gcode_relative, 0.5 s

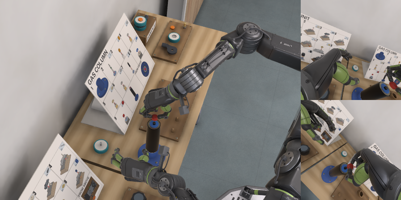R 524 160 245, 0 -1 -100, 89 45 0, 9, tips 18 30 107, 18 62 108, 7 45 62, -10 43 56, -22 41 51. L 524 318 237, 49 -69 -53, -82 -57 -1, 73, tips 15 -3 124, 24 -91 125, 6 -91 125, -10 -40 66, -22 -39 59. Base. Camera 153 938 1427, 28 -56 -78, -87 -49 4

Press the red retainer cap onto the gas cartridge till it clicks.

T1 G91 G1 X0.2 Y1.3 Z-7.1 A0.0 B0.0 C0.0 S0.0
T2 G91 G1 X0.0 Y0.0 Z0.0 A0.0 B0.0 C0.0 S73.2
